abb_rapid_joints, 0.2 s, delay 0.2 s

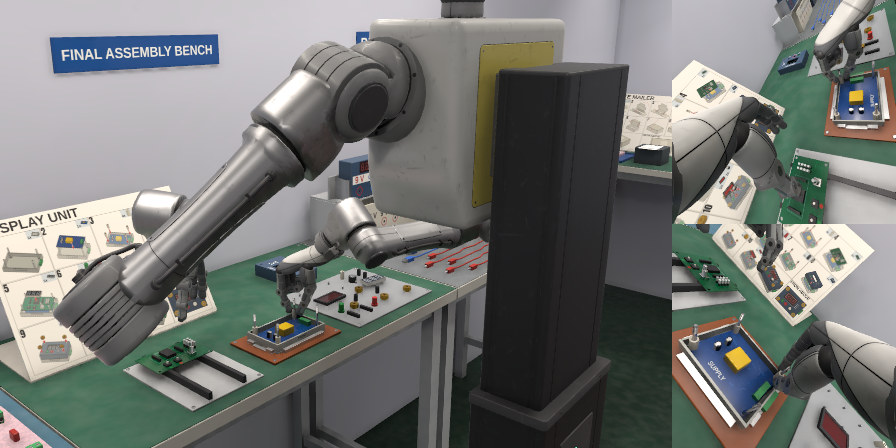R joints 19 32 -70 118 -7 -72 63, 453 -41 842, 5 2 -100, 94 34 6, 1, tips 17 38 134, 17 63 135, 7 48 68, -11 47 60. L joints 18 50 -43 125 41 -60 11, 506 180 909, 0 0 -100, -65 76 0, 87, tips 10 1 134, 26 -102 135, 7 -102 136, -11 -43 71. Torso joints 845. Base. Camera -497 898 1418, 64 -72 -28, -75 -66 0
T_ROB_R: MoveAbsJ [19.1,31.8,-70.3,118.1,-7.4,-72.1,63.5], vmax, fine, tool0;
T_ROB_R: g_MoveTo 1.1;
T_ROB_R: Set_thumb [16.5,38.2,133.9];
T_ROB_R: Set_index [17.4,62.6,135.1];
T_ROB_R: Set_middle [7.0,48.5,68.1];
T_ROB_R: Set_ring [-11.2,46.8,60.1];
T_ROB_L: MoveAbsJ [17.6,49.5,-43.0,125.3,41.4,-59.9,10.6], vmax, fine, tool0;
T_ROB_L: g_MoveTo 86.9;
T_ROB_L: Set_thumb [10.2,0.8,133.9];
T_ROB_L: Set_index [25.8,-102.1,135.4];
T_ROB_L: Set_middle [7.1,-102.5,135.7];
T_ROB_L: Set_ring [-10.8,-43.4,71.1];
Set_torso [844.8];
Set_base [0.0,0.0,0.0];

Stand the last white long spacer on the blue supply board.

T_ROB_R: MoveAbsJ [20.1,32.0,-69.4,121.4,-5.8,-75.4,62.6], vmax, fine, tool0;
T_ROB_R: g_MoveTo 5.6;
T_ROB_R: Set_thumb [15.5,35.2,133.9];
T_ROB_R: Set_index [16.4,65.6,135.1];
T_ROB_R: Set_middle [6.9,48.5,70.1];
T_ROB_R: Set_ring [-11.2,45.8,63.2];
T_ROB_L: g_MoveTo 86.4;
T_ROB_L: Set_thumb [10.0,0.7,133.9];
T_ROB_L: Set_index [25.8,-102.3,135.4];
T_ROB_L: Set_middle [7.1,-102.6,135.7];
T_ROB_L: Set_ring [-10.9,-44.1,70.6];
